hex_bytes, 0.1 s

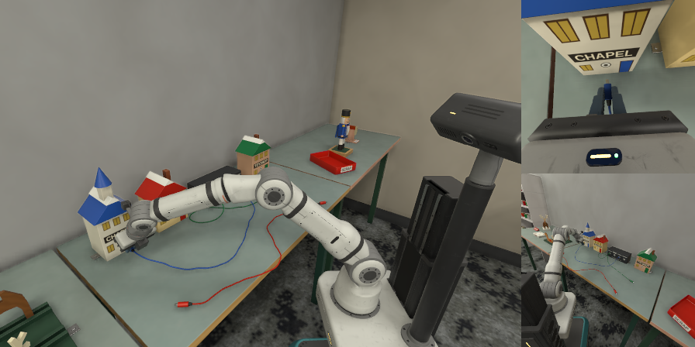R -428 620 723, -47 81 34, 60 1 80, 13. Base. Camera 673, 1 42 91, 100 -2 0

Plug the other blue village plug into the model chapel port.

800800800800800800FFF800800800
